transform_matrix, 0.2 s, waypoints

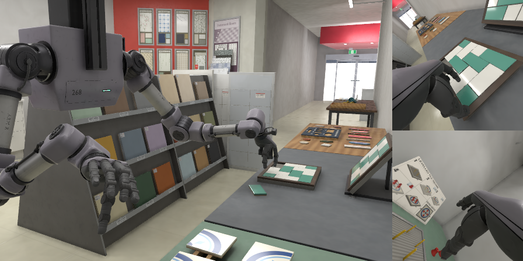R 546 -352 225, 56 -56 -61, 69 -8 72, 96, tips 15 -12 123, 26 105 124, 5 106 125, -16 106 122, -40 102 103. L 498 584 75, 7 -12 -99, -12 -99 11, 40, tips 16 -9 124, 24 -84 126, 5 -44 74, -11 -40 66, -27 -38 59. Base. Camera 946 -717 467, -53 83 -18, 84 54 1
right matrix: 0.451 0.691 0.565 0.546 0.826 -0.085 -0.557 -0.352 -0.337 0.718 -0.609 0.225; gripper: 0.096; thumb: 0.015 -0.012 0.123; index: 0.026 0.105 0.124; middle: 0.005 0.106 0.125; ring: -0.016 0.106 0.122; little: -0.040 0.102 0.103
left matrix: 0.990 -0.119 0.073 0.498 -0.109 -0.987 -0.120 0.584 0.087 0.111 -0.990 0.075; gripper: 0.040; thumb: 0.016 -0.009 0.124; index: 0.024 -0.084 0.126; middle: 0.005 -0.044 0.074; ring: -0.011 -0.040 0.066; little: -0.027 -0.038 0.059
base: 0.000 0.000 0.000

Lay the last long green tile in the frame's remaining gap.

right matrix: 0.450 0.691 0.565 0.546 0.827 -0.085 -0.556 -0.352 -0.336 0.718 -0.610 0.224
left matrix: 0.958 -0.266 -0.109 0.503 -0.271 -0.962 -0.030 0.546 -0.097 0.059 -0.994 0.075; thumb: 0.016 -0.009 0.125
